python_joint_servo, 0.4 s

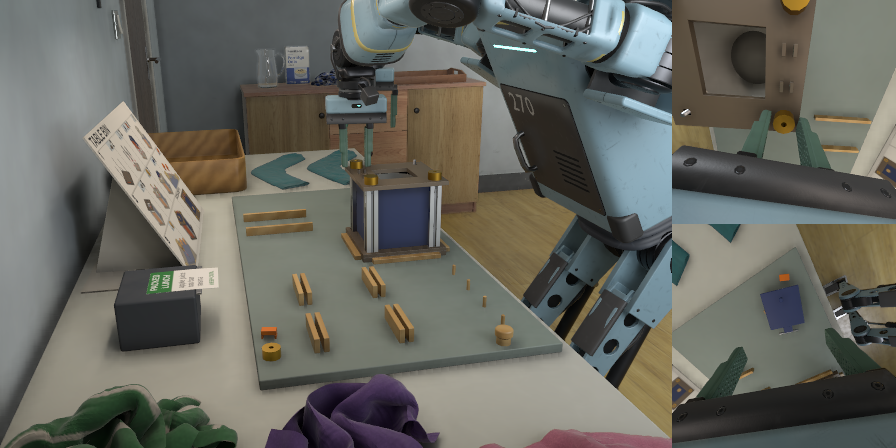R joints 148 72 -120 135 -82 84 -13, 356 -312 197, 1 0 -100, -96 29 -1, 98. L joints 135 1 -112 91 111 -69 164, 445 -53 171, 0 0 -100, 99 -15 0, 33. Torso joints 421. Base. Camera 705 1114 449, -17 -93 -32, -98 19 -2
right.servo_j([2.582, 1.264, -2.087, 2.352, -1.433, 1.472, -0.235])
right.gripper.move(0.098)
left.servo_j([2.362, 0.023, -1.957, 1.594, 1.934, -1.208, 2.855])
left.gripper.move(0.033)
torso.move(0.421)
base.move(0.000, 0.000, 0.000)

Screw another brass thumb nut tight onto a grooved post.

right.servo_j([2.581, 1.264, -2.088, 2.351, -1.434, 1.472, -0.236])
left.servo_j([2.358, 0.021, -1.958, 1.586, 1.936, -1.210, 2.866])
left.gripper.move(0.016)
